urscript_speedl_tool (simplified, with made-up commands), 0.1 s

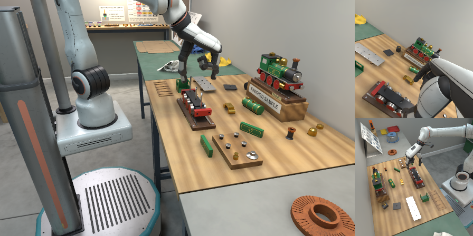R 80 254 768, -1 99 10, 96 -2 28, 59, tips 21 11 177, 21 122 178, 9 62 105, -14 57 94, -31 56 85. Base. Camera 1260, 0 48 88, 100 -1 0

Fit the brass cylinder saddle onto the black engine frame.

speedl(in_tool([-0.010, 0.065, 0.010, 0.15, 0.05, -0.64]), a=5)
rq_move(144)
set_thumb([0.000, 0.000, 0.000])
set_index([0.000, 0.000, 0.000])
set_middle([0.000, 0.000, 0.000])
set_ring([0.000, 0.000, 0.000])
set_little([0.000, 0.000, 0.000])
set_base([0.000, 0.000, 0.00])
